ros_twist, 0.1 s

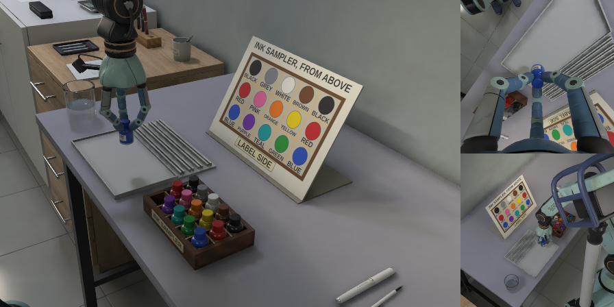R 364 197 872, 0 0 -100, 71 70 0, 15, tips 0 -15 146, 14 8 146, -13 7 147. Base. Camera 479 -731 1343, 10 86 -51, 100 -9 4

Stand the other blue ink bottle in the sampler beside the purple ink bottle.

twist: {linear: {x: 0.101, y: -0.204, z: -0.001}, angular: {x: 0.00, y: 0.00, z: 0.00}}
gripper: {position: 0.000}
thumb: {thumb_x: 0.000, thumb_y: 0.017, thumb_z: -0.011}
index: {index_x: -0.015, index_y: -0.010, index_z: -0.015}
middle: {middle_x: 0.025, middle_y: -0.012, middle_z: -0.021}
cmd_vel: {linear: {x: 0.000, y: 0.000}, angular: {z: 0.00}}
